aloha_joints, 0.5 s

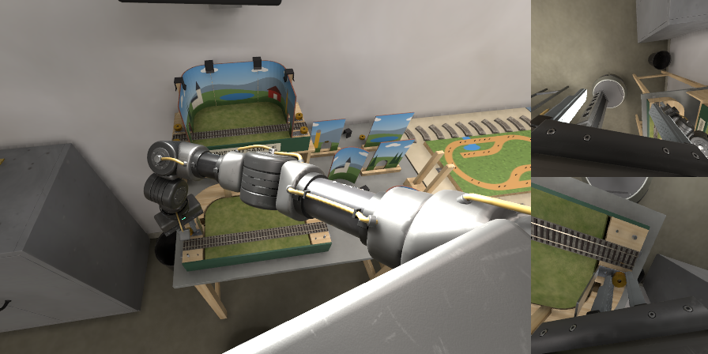R joints 59 -13 -66 41 -83 -42 118, 519 47 79, 1 0 -100, -28 96 0, 23. L joints 164 59 -135 135 -84 39 -151, 330 401 498, 0 -1 -100, 82 -57 0, 110. Torso joints 928. Base. Head -23 52. Camera 119 -29 767, 57 -24 -79, -39 -92 0
[2.866, 1.023, -2.349, 2.361, -1.462, 0.687, -2.627, 1.00, 1.025, -0.221, -1.157, 0.722, -1.449, -0.738, 2.062, 0.21, 0.928, 0.000, 0.000, 0.000, -0.403, 0.907]

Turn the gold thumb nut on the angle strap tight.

[2.866, 1.022, -2.349, 2.361, -1.462, 0.687, -2.627, 1.00, 1.025, -0.221, -1.157, 0.721, -1.449, -0.738, 2.060, 0.30, 0.928, 0.000, 0.000, 0.000, -0.401, 0.907]
